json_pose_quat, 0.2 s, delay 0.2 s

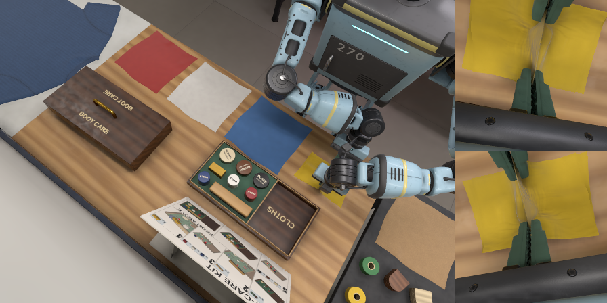R 370 116 46, 44 -1 -90, -2 -100 0, 3. L 450 116 44, -21 1 -98, 3 100 0, 3. Base. Camera 926 -31 969, -37 -19 -91, -56 82 6
{"right": {"position": [0.370, 0.116, 0.046], "rotation": [0.002, 0.974, -0.011, 0.226], "gripper": 0.003}, "left": {"position": [0.450, 0.116, 0.044], "rotation": [0.105, -0.016, -0.994, -0.002], "gripper": 0.003}, "base": [0.000, 0.000, 0.000]}

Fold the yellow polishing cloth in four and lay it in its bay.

{"right": {"position": [0.375, 0.113, 0.110], "rotation": [-0.007, 0.974, 0.029, 0.226], "gripper": 0.006}, "left": {"position": [0.454, 0.119, 0.109], "rotation": [0.104, 0.029, -0.994, 0.003], "gripper": 0.005}}
